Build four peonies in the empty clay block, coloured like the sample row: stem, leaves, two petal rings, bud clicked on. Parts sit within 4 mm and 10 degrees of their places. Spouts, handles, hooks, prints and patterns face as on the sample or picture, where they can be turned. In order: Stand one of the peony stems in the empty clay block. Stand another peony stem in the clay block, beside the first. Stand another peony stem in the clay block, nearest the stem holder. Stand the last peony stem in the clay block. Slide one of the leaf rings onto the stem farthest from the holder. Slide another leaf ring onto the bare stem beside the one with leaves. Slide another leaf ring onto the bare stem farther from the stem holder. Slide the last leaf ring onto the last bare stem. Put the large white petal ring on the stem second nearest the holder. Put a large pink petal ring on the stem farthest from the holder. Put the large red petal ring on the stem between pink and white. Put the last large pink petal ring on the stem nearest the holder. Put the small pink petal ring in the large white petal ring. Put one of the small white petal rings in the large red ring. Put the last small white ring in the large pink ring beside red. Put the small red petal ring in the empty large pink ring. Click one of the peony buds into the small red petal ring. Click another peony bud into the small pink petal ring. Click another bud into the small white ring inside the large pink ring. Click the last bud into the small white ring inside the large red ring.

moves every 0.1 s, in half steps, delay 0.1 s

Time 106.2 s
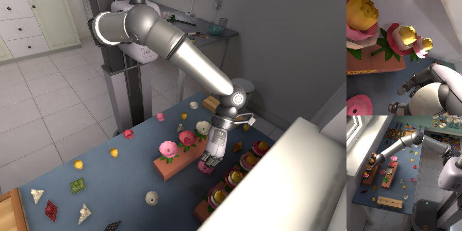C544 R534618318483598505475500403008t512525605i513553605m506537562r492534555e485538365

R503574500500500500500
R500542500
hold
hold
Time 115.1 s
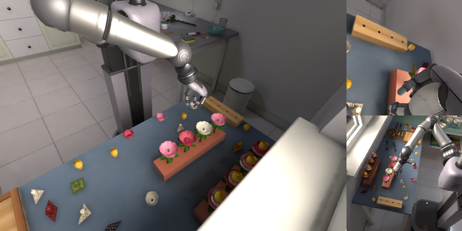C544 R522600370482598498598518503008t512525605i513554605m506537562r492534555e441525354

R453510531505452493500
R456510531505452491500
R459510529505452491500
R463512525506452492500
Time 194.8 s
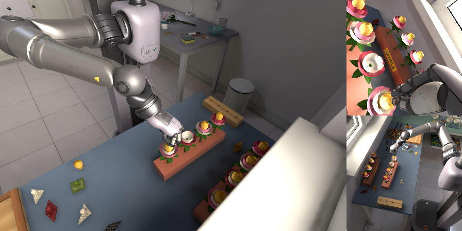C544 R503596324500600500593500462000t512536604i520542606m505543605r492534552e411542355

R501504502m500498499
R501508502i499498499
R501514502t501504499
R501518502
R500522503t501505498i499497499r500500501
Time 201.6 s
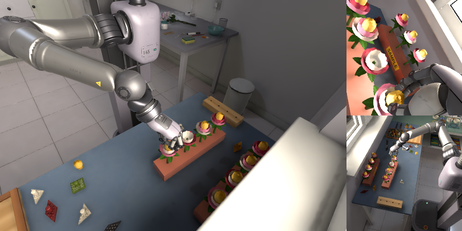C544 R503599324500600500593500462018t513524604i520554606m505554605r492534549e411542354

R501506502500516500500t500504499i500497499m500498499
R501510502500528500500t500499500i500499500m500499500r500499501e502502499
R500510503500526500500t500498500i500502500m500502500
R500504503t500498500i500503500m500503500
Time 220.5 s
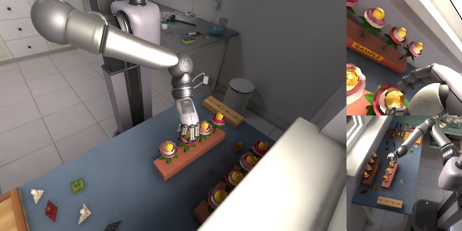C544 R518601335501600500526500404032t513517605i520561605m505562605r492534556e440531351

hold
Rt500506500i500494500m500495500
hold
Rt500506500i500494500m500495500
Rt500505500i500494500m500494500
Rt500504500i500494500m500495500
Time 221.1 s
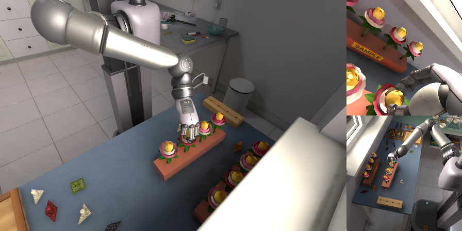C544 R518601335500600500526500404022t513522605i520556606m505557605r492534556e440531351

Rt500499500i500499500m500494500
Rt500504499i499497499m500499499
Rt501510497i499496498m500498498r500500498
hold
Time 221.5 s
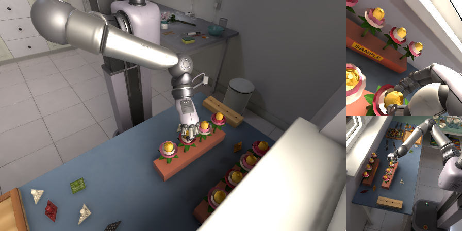C544 R518601335501600500526500404019t513522605i520553606m505553606r492534556e440531351

Rt501510498m500497499r500500497
Ri499495499
Rr500500498
R500496503r500500498
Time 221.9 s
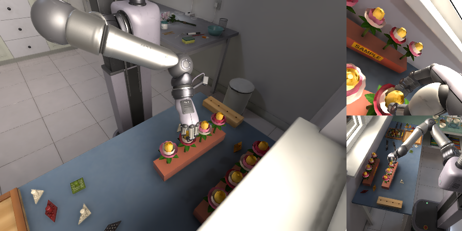C544 R518601335501600500526500404018t513524605i520554605m506554605r492534553e440531351

R500490503
R500488503r500500498
hold
hold
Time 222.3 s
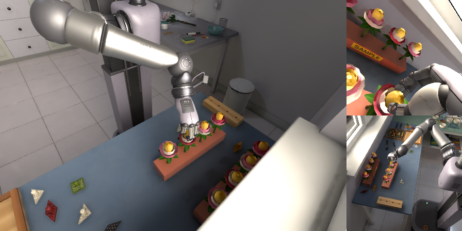C544 R518600335501600500526500404018t513524605i520554606m506554605r492534551e440530351

Rr500501498
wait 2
R503504503t500504499i500497499m500498499
R503510503t501500500i500499500m500499500r500499501
Rt500498500i500502500m500502500
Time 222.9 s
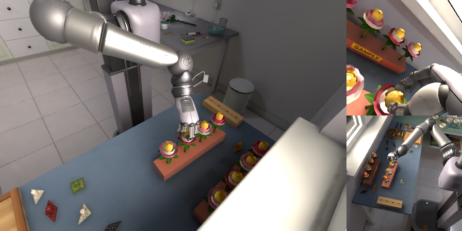C544 R518599335501600500526500404018t513524605i520554606m506554605r492535548e440530351

Rt500498500i500503500m500503500
Rt500497500i500504500m500505500
R501494502t500493500i500508500m500508500r500500502
R501480502t500493500i500509500m500508500r500500504
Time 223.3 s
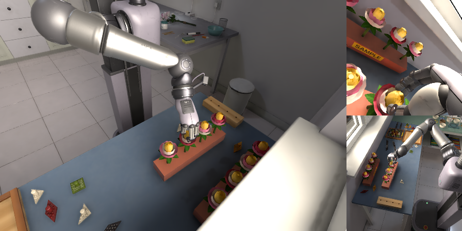C544 R518601335501600500526500403024t513521605i520557606m506557605r492534549e440531351

R501460502i500506500r500500504
R495440504r500500504
R488424507
R465418513e446482513
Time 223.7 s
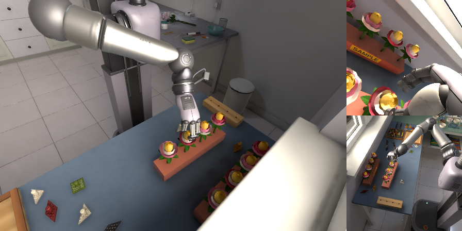C544 R518594335501600500526500404038t513514605i520564606m506565606r492533554e437527353

R437422521e423492514
R413442527e403508514
R406466530e399522515
R419486527
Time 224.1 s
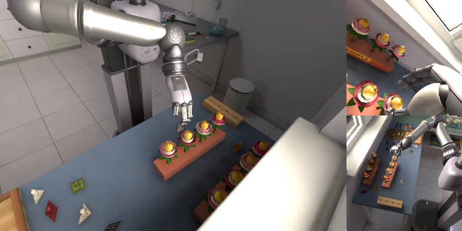C544 R509582338501600500526500404038t513514605i520564606m506565606r492534555e427526355

R440496521
R466500512
R485500507
hold
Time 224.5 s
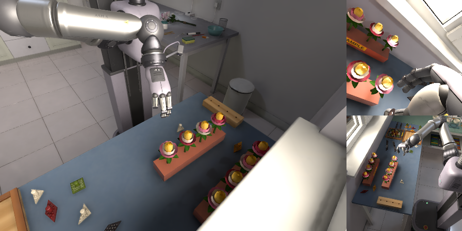C544 R496581342501600500526500404038t513514605i520564606m506565606r492534555e414531357

hold
hold
hold
hold
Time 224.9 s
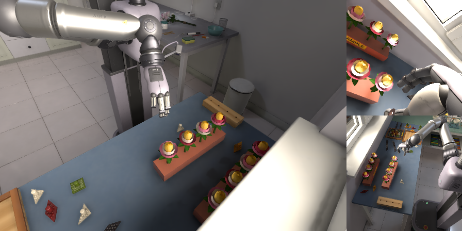C544 R496581342501600500526500404038t513514605i520564606m506565606r492534555e414531357

hold
hold
hold
hold
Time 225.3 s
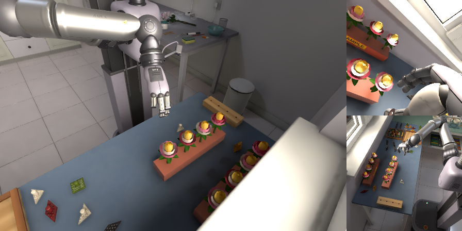C544 R496581342501600500526500404038t513514605i520564606m506565606r492534555e414531357

done
